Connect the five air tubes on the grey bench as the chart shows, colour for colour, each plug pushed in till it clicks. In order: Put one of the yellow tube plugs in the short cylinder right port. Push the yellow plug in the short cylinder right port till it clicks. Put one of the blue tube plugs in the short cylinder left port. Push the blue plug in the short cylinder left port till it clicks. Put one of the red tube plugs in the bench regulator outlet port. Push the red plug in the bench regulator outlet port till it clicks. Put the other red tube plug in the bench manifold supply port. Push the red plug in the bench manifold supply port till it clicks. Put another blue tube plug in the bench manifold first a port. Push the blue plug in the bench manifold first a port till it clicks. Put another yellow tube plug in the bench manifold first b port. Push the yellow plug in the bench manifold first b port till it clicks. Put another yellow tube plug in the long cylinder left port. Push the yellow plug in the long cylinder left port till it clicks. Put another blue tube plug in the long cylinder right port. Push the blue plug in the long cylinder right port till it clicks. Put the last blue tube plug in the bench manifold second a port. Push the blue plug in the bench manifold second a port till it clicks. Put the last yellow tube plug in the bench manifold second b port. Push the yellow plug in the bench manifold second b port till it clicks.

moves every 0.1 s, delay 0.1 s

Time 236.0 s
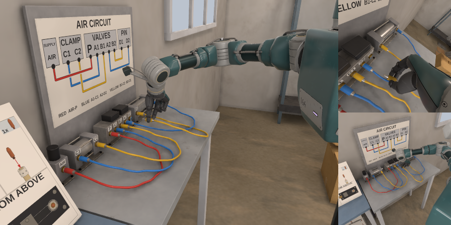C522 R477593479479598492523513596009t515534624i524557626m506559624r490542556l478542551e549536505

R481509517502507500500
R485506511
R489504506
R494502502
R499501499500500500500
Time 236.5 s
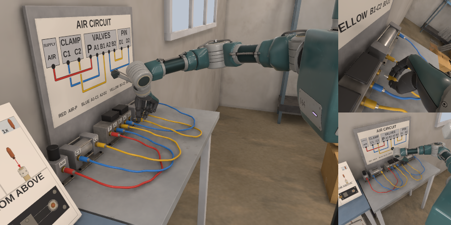C522 R467597488480598497534510594009t515534624i524557626m506559624r490542556l478542551e544537501

hold
hold
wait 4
Rt503522492i497486494m500492497r500501500
hold
hold
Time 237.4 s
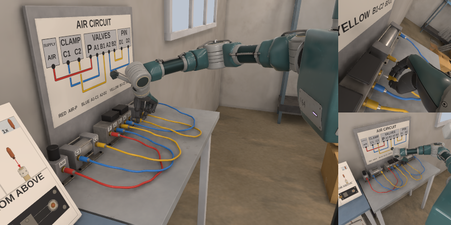C522 R467598488480598497534510594009t515534624i523557626m506559624r490542556l478542551e543537501

hold
hold
hold
hold
hold
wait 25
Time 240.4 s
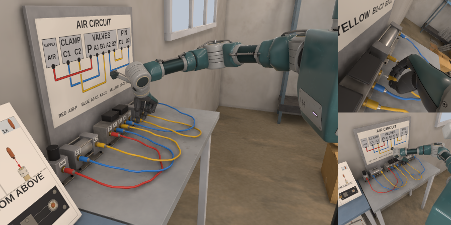C522 R467598488480598497534510594009t514534624i523557625m506558624r490543556l478542551e543537501

hold
hold
hold
hold
hold
Rt502522492m500493497
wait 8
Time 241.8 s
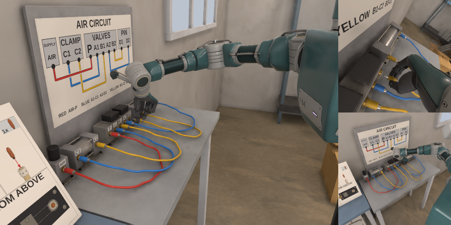C522 R467598488480598497534510594009t514534624i523557625m506559625r490543556l478542551e543537501

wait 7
R498499501
R497500502500501500500
R497500501
R498500500
R499499500t504521492i498486494m499492496
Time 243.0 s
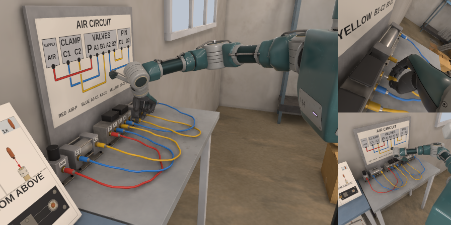C522 R465598489480598497535510593009t514534624i523557625m506559625r490543556l478542551e542537500

R499499499
R499499499
R498499500
hold
R499499500
